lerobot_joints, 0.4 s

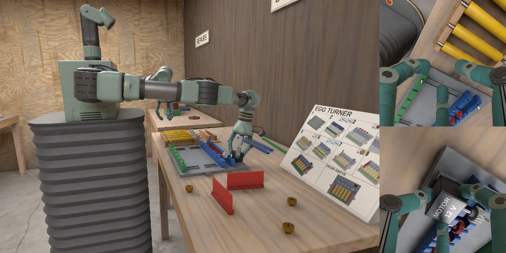R joints 84 6 -98 42 -116 108 -1, 601 -92 48, -19 0 -98, -98 -2 19, 40, tips 0 -21 147, 27 16 148, -28 16 148. L joints 76 67 -66 135 -131 128 84, 340 301 163, 0 0 -100, 47 88 0, 39, tips 0 27 146, 24 -14 147, -24 -14 146. Torso joints 410. Base. Camera 171 -1009 387, 22 95 -21, 97 -23 -2
{"right_j1.pos": 84.2, "right_j2.pos": 6.4, "right_j3.pos": -97.5, "right_j4.pos": 41.9, "right_j5.pos": -116.3, "right_j6.pos": 108.5, "right_j7.pos": -0.8, "right_grip.pos": 28, "right_thumb_x.pos": 0.0, "right_thumb_y.pos": -21.2, "right_thumb_z.pos": 146.9, "right_index_x.pos": 26.7, "right_index_y.pos": 16.2, "right_index_z.pos": 147.6, "right_middle_x.pos": -27.6, "right_middle_y.pos": 15.8, "right_middle_z.pos": 147.8, "left_j1.pos": 76.1, "left_j2.pos": 66.6, "left_j3.pos": -65.5, "left_j4.pos": 135.2, "left_j5.pos": -131.1, "left_j6.pos": 127.8, "left_j7.pos": 84.2, "left_grip.pos": 27, "left_thumb_x.pos": 0.0, "left_thumb_y.pos": 27.2, "left_thumb_z.pos": 146.4, "left_index_x.pos": 23.6, "left_index_y.pos": -13.7, "left_index_z.pos": 146.7, "left_middle_x.pos": -23.7, "left_middle_y.pos": -14.0, "left_middle_z.pos": 146.3, "t1.pos": 409.6, "forward.pos": 0.0, "left.pos": 0.0, "turn_left.pos": 0.0}

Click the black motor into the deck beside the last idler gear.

{"right_j1.pos": 83.8, "right_j2.pos": 12.9, "right_j3.pos": -95.2, "right_j4.pos": 58.4, "right_j5.pos": -120.6, "right_j6.pos": 101.5, "right_j7.pos": 13.0, "right_grip.pos": 19, "right_thumb_x.pos": 0.0, "right_thumb_y.pos": -20.6, "right_thumb_z.pos": 145.9, "right_index_x.pos": 18.0, "right_index_y.pos": 8.7, "right_index_z.pos": 143.1, "right_middle_x.pos": -16.4, "right_middle_y.pos": 9.3, "right_middle_z.pos": 142.1, "left_j1.pos": 76.1, "left_j2.pos": 66.6, "left_j3.pos": -65.6, "left_j4.pos": 135.2, "left_j5.pos": -131.1, "left_j6.pos": 127.8, "left_j7.pos": 84.1, "left_grip.pos": 27, "left_thumb_x.pos": 0.0, "left_thumb_y.pos": 27.1, "left_thumb_z.pos": 146.4, "left_index_x.pos": 23.9, "left_index_y.pos": -13.3, "left_index_z.pos": 146.9, "left_middle_x.pos": -23.8, "left_middle_y.pos": -13.7, "left_middle_z.pos": 146.1, "t1.pos": 409.5, "forward.pos": 0.0, "left.pos": 0.2, "turn_left.pos": 0.0}
